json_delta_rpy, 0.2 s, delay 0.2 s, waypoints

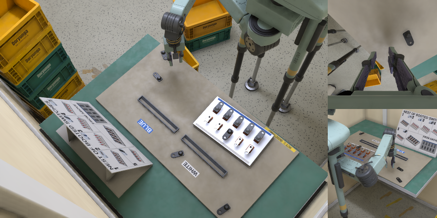R 481 -252 91, 0 1 -100, 73 -68 -1, 31. Base. Camera 1084 375 1376, -27 -35 -90, -68 73 -8

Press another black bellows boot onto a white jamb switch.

{"arm": {"position": {"x": -24.1, "y": -76.9, "z": 0.0}, "rotation": {"roll": -0.3, "pitch": 0.1, "yaw": 5.1}}}
